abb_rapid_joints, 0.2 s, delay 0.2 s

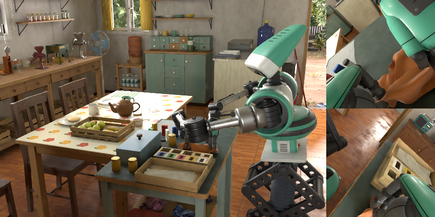R joints 73 59 -85 126 89 -52 -33, 341 -66 852, 1 -1 -100, -5 100 -1, 0, tips 14 37 125, 25 48 125, 4 49 126, -11 43 56, -22 42 51. L joints 83 24 -90 85 99 -52 -35, 483 -63 852, -2 0 -100, -3 100 0, 0, tips 13 -34 126, 22 -49 125, 6 -50 127, -10 -43 56, -22 -42 51. Torso joints 241. Base. Camera -79 1595 1594, 38 -88 -29, -92 -39 -2
T_ROB_R: MoveAbsJ [73.0,59.4,-84.9,126.1,89.2,-52.0,-33.1], vmax, fine, tool0;
T_ROB_R: g_MoveTo 0.0;
T_ROB_R: Set_thumb [14.3,37.1,125.3];
T_ROB_R: Set_index [25.2,48.3,125.1];
T_ROB_R: Set_middle [4.1,48.5,126.0];
T_ROB_R: Set_ring [-10.5,43.4,55.7];
T_ROB_R: Set_little [-22.0,41.8,50.8];
T_ROB_L: MoveAbsJ [83.2,24.2,-89.8,84.8,98.9,-51.6,-35.3], vmax, fine, tool0;
T_ROB_L: g_MoveTo 0.4;
T_ROB_L: Set_thumb [13.4,-34.3,125.7];
T_ROB_L: Set_index [22.1,-48.9,125.1];
T_ROB_L: Set_middle [5.9,-50.4,127.1];
T_ROB_L: Set_ring [-10.0,-43.3,55.8];
T_ROB_L: Set_little [-21.8,-41.6,50.7];
Set_torso [240.9];
Set_base [0.0,0.0,0.0];

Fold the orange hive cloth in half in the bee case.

T_ROB_R: MoveAbsJ [70.0,60.4,-86.2,124.3,88.1,-49.5,-36.7], vmax, fine, tool0;
T_ROB_R: Set_thumb [17.0,61.4,115.7];
T_ROB_R: Set_index [20.6,38.1,120.7];
T_ROB_R: Set_middle [5.1,37.7,119.9];
T_ROB_R: Set_ring [-10.7,43.7,55.4];
T_ROB_R: Set_little [-21.5,41.5,51.3];
T_ROB_L: MoveAbsJ [80.5,21.6,-90.5,81.4,97.2,-49.6,-36.7], vmax, fine, tool0;
T_ROB_L: g_MoveTo 0.0;
T_ROB_L: Set_thumb [17.6,-64.5,113.7];
T_ROB_L: Set_index [20.5,-40.4,120.4];
T_ROB_L: Set_middle [4.8,-35.6,118.8];
T_ROB_L: Set_ring [-10.2,-43.0,55.7];
T_ROB_L: Set_little [-21.4,-41.6,50.7];
Set_base [0.0,-0.1,0.0];
